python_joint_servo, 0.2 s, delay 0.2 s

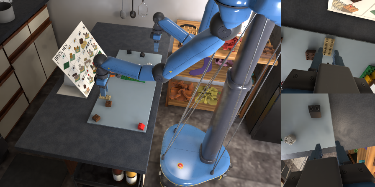R joints 20 -3 117 0 -113 -20, 383 -324 987, 0 0 -100, 0 -100 0, 41. L joints -6 31 65 0 -96 7, 616 154 965, 0 0 -100, 1 -100 0, 31. Torso joints 820. Base. Camera 251 1058 1910, 12 -70 -71, -98 -19 2
right.servo_j([0.342, -0.061, 2.036, -0.004, -1.974, -0.344])
right.gripper.move(0.041)
left.servo_j([-0.113, 0.544, 1.127, 0.004, -1.667, 0.120])
left.gripper.move(0.031)
torso.move(0.820)
base.move(0.000, 0.000, 0.000)

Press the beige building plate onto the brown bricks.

left.servo_j([-0.114, 0.554, 1.036, 0.004, -1.586, 0.112])
